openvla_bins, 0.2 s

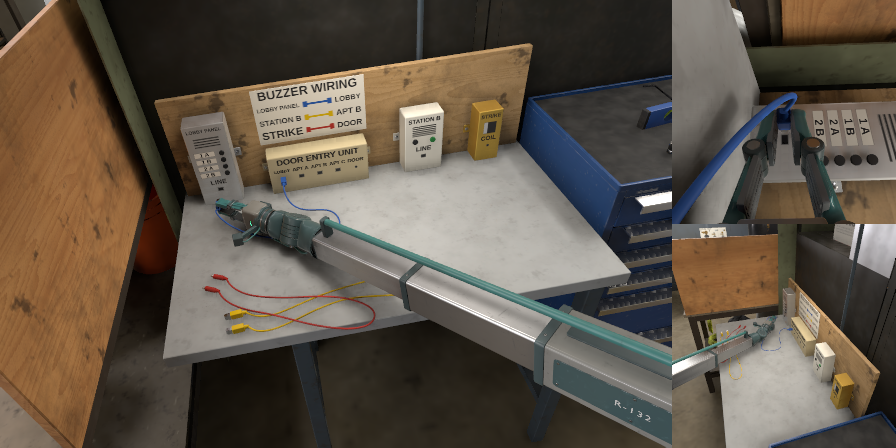R -297 -45 1280, -87 -26 42, -9 -75 -65, 12. Base. Camera 824, -9 -75 -65

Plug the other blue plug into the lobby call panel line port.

128 119 139 128 128 128 0 128 128 128
